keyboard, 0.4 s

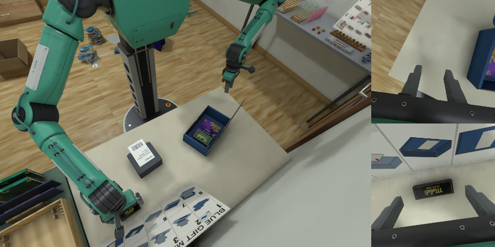R -163 749 41, 9 99 -12, -83 1 -56, 110. L 299 672 644, 14 99 -10, -58 0 -81, 40. Base. Camera 1613, 8 86 51, 100 -9 0

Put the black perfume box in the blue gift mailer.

R> f11
